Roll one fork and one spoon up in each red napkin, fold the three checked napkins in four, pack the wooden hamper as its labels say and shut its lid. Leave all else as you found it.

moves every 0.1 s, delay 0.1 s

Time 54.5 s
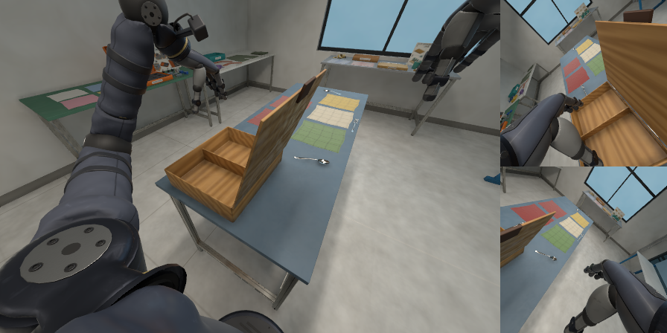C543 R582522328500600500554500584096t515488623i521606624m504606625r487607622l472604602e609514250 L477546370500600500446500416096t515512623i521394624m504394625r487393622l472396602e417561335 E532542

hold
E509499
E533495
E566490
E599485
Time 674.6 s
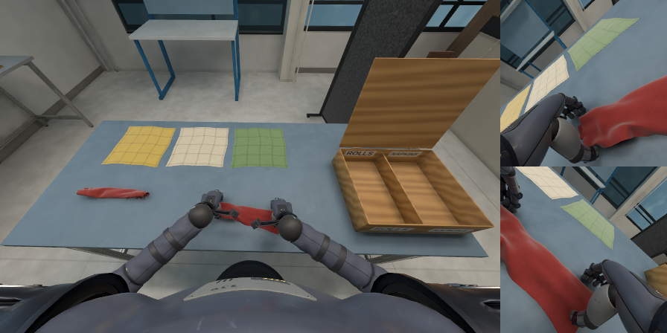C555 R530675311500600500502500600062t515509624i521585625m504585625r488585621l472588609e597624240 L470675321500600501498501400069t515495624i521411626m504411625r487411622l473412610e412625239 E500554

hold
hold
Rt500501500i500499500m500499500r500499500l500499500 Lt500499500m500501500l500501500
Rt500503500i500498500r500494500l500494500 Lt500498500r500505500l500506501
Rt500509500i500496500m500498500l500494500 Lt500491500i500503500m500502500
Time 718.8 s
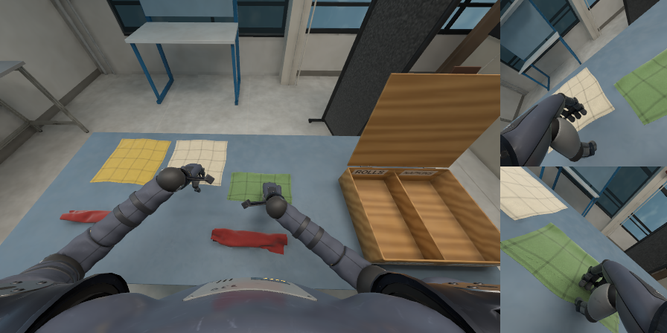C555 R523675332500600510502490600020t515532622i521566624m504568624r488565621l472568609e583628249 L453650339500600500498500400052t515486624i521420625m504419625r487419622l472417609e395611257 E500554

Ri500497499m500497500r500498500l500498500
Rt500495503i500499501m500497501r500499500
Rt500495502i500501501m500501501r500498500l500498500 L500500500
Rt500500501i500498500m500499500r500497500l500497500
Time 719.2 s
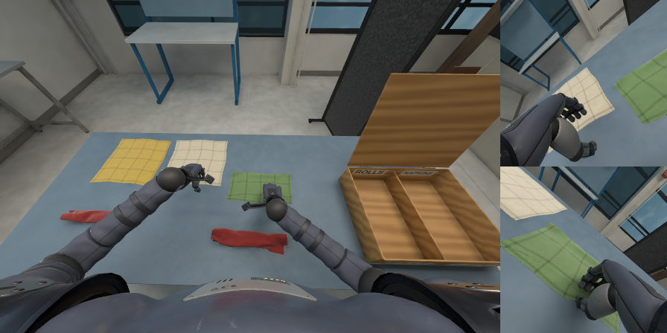C555 R523675332500599512502488599014t515536623i521564625m504565625r488563621l472565609e583628248 L453650339500600500498500400052t515486624i521420625m504419625r487419622l472417609e395611257 E500554

R501502499t501506498i500494498m500497499r500496500l500496500
hold
Rt499487502i500507501m500504500r500508500l500508500
R500500502t499481504m500505501
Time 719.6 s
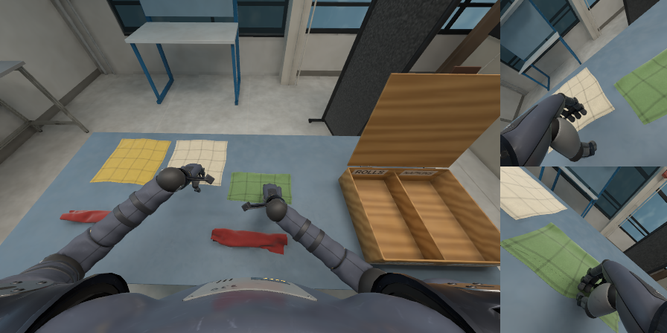C555 R523675332500599511502489599006t516540621i521559624m504563624r488560621l472562609e583628248 L453650338500600500498500400052t515486624i521420625m504419625r487419622l472417609e395611257 E500554

R500499503t499479504
R501501504498500500500t499477501i500508500m500507500r500508500l500508500
R501503505496500500500t499483501i500503500m500503500r500503500l500503500
R501504505494500500500t500484500i500504500m500505500r500504500l500504500
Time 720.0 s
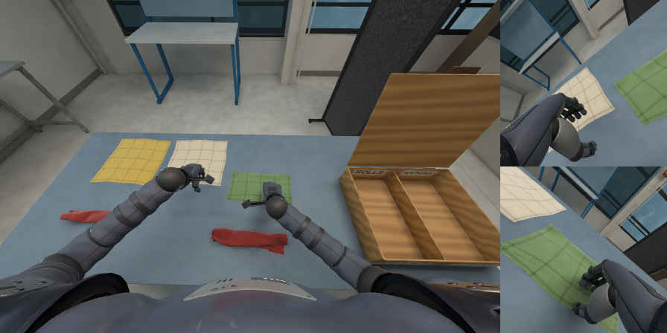C555 R523674333500599511502489599031t515523624i521569625m504569625r488570622l472572609e583628249 L453650339500600500498500400052t515486624i521420625m504419625r487419622l472417609e395611257 E500554

R501505503493500500500t500489500i500502500r500502500
R501505501495500499500
Rt500502500i500499500m500498500r500499500l500499500
R500503497t500506500m500498500
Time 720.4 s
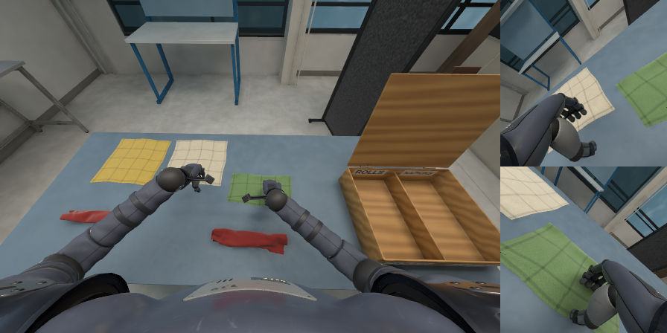C555 R523674335500600502502498600048t514511624i521573625m504574625r488574622l472576609e582628253 L453650338500600500498500400052t515486624i521420625m504419625r487419622l472417609e395611257 E500554

R501503496500500500500t501511500i500496500m500496500r500496500l501496500
R501503497t501505500i500499500m500499500r500494500l501494500
R501503498t501510499i500496499m500497499r500494500l500494500
R501503498t501515498i500493499m500496499r500495500l500495500
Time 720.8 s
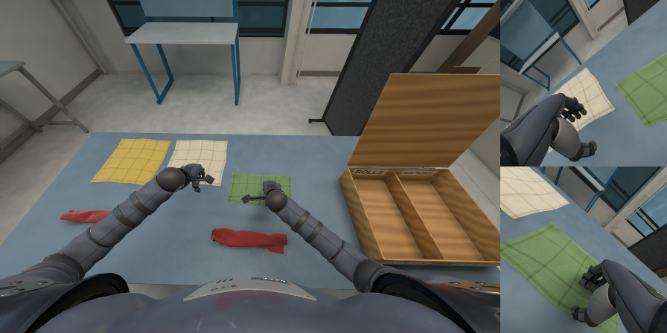C555 R523675334500600502502498600039t514517624i521570625m504571625r488568622l473570609e582628253 L453650339500600500498500400052t515486624i521420625m504419625r487419622l472417609e395611257 E500554

R501503497501500500500i500493499m500496499
R500502497t501511498i500494499m500496499r500497500l500497500
R500502497t501507499i500495500m500495500r500496500l500496500
Ri500496499r500496500l500496500
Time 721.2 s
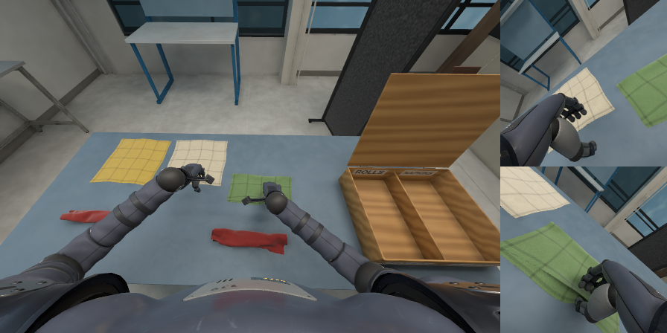C555 R523675332500600502502498600017t516532622i521562624m504565624r488564622l472566609e582628251 L453650339500600500498500400052t515486624i521420625m504419625r487419622l472417609e395611257 E500554

Rt500504499i500496499m500496500r500496500l500496500
Rt500504500i500496500m500496500r500496500l500496500
hold
Ri500497500m500498500r500497500l500497500
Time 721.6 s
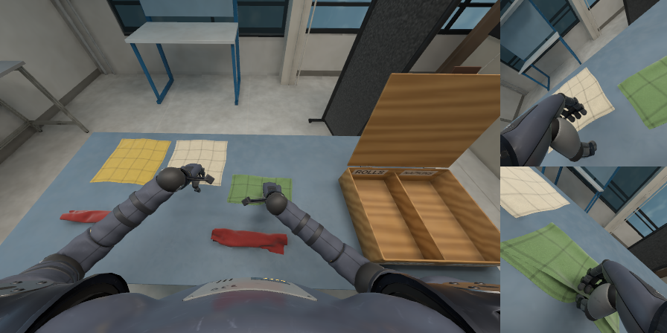C555 R523675332500600503502497600007t516537622i521557624m504560624r488559622l472560609e582628251 L453650338500600500498500400052t515486624i521420625m504419625r487419622l472417609e395611257 E500554

Rt500499500m500498500r500496500l500497500
Rt500497501i500500501m500498501l500497500
Rt499496501m500499501
Rt499496502i500501501r500498500l500498500
Rm500500501
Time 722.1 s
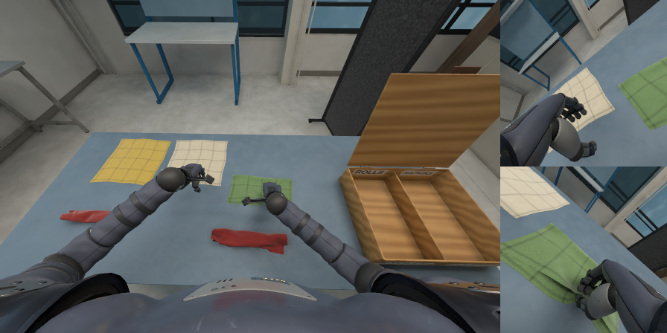C555 R523675332500600503502497600006t516535622i521555624m504557624r488554622l472556609e582628251 L453650339500600500498500400052t515486624i521420625m504419625r487419622l472417609e395611257 E500554

Rt500497501r500498500l500498500
Rm500499501
Rm500499500
Rr500499500l501499500
hold
Rt500497501
hold
R501502499501500500500i500501501
R501500497505500500500t500495501i500504501m500504501r500505500l499505500
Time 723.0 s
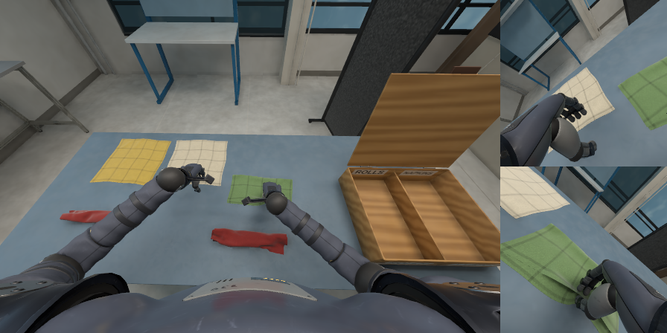C555 R523675332500600503502497600007t515534623i521556625m504556625r488551622l473553610e582628251 L453650339500600500498500400052t515486624i521420625m504419625r487419622l472417609e395611257 E500554

R500497496509500500500i500506501m500507501r500509500l500508500
R500494494508500500500t499487501i500516500m500515500r500520501l500516500
R500492494t500497501i500506500m500506500r500509500l500507500
R500491497499497500500t500492500i500510500m500510500r500512499l500510500
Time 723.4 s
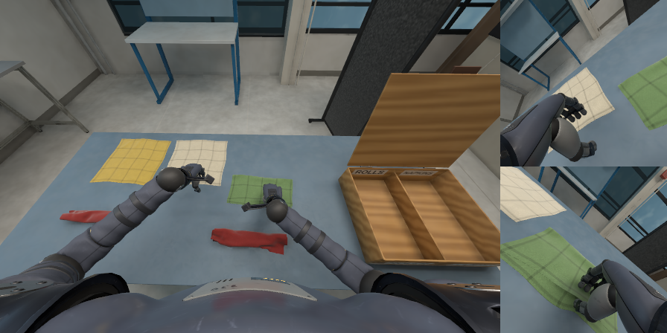C555 R523673331500599512502488599021t515528624i521564626m504564625r487562622l472563610e583628246 L453650338500600500498500400052t515486624i521420625m504419625r487419622l472417609e395611257 E500554

R500491500496493499500t500498500i500502500m500503500r500504499
R499490502495491499500t500489500i500510500m500510500r500511500l500513500
R499490502494490499500t500497500i500502500m500502500r500503500l500505499
R499490503493489500500t500493500i500507500m500507500r500507500l500508499e513491521
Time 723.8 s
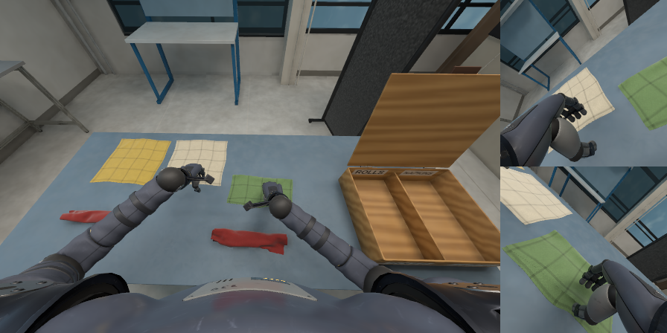C555 R523670330500600508494492599037t515521624i521573626m504573625r487573621l472574610e586627249 L453650338500600500498500400052t515486624i521420625m504419625r487419622l472417609e395611257 E500554

R499491503493487500500t500497500i500503500m500503500r500503500l500503500
R500493504496486500500t500495500i500505500m500505500r500505500l500505500
R499494504499484500500l500503500
R498494505500483500500t500497500i500503500m500502500
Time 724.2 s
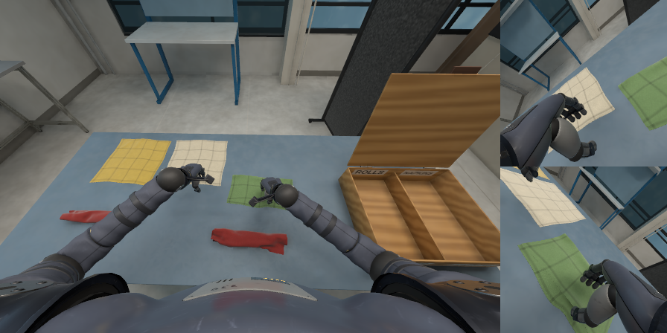C555 R522666331500600500472500596051t515514624i521580626m504580626r487580622l472582609e592623257 L453650338500600500498500400052t515486624i521420625m504419625r487419622l472417609e395611257 E500554

R498494507500483500500t500497500m500502500r500502500l500502500
R498494508500482500500t500498500
R498495509500481500500t500498500i500501500m500502500r500502500l500502500
R498496510500481500500
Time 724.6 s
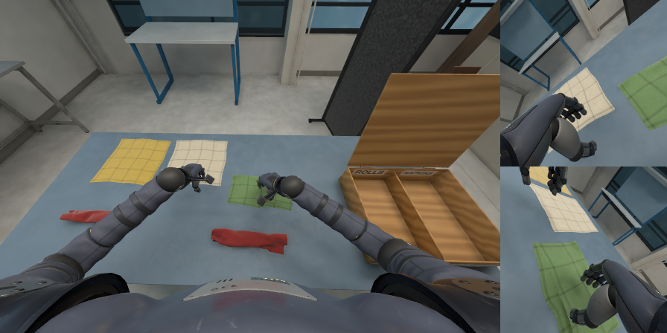C555 R521663334501600500451500587055t515512624i521582626m504582626r487582622l472584609e597618264 L453650338500600500498500400052t515486624i521420625m504419625r487419622l472417609e395611257 E500554

R498496510500482501500i500502500
R498497508499481501500m500501500r500501500
R498498508499481500500t500499500m500501500l501501500
R498499507500481500500r500501500
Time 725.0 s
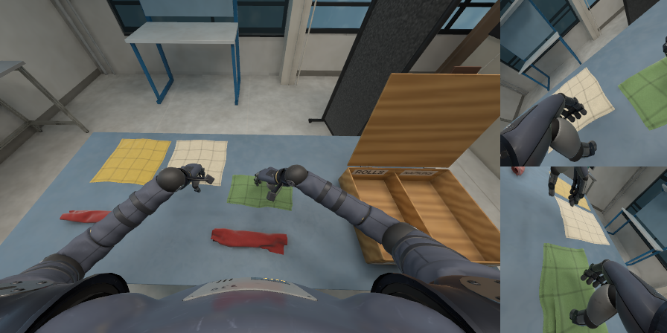C555 R520662338500600500426501567058t515510624i521584626m504583625r487584621l472586609e601612272 L453650338500600500498500400052t515486624i521420625m504419625r487419622l472417609e395611257 E500554

R498499505500482500500t500499500i500501500m500501500r500501500
R499499505500482500500t500499500
R499500504500482501500t500499500m500501500r500501500l500501500
R499500504500483501500
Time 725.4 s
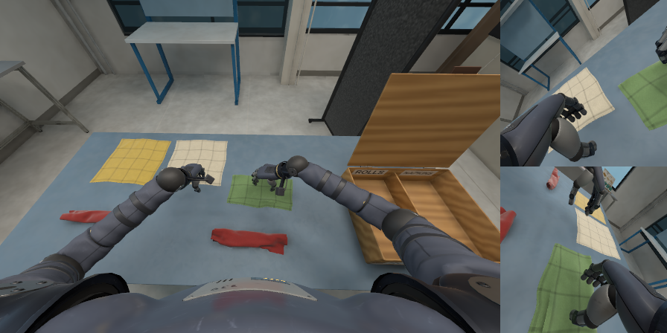C555 R520661341501600500410501545060t515509624i521584626m504584625r487585621l473587609e601607279 L453650338500600500498500400052t515486624i521420625m504419625r487419622l472417609e395611257 E500554

R499500504500484500500t500499500i500501500m500501500r500501500
R499499504500485500500
R499500502500485500500
R499500502500487500500
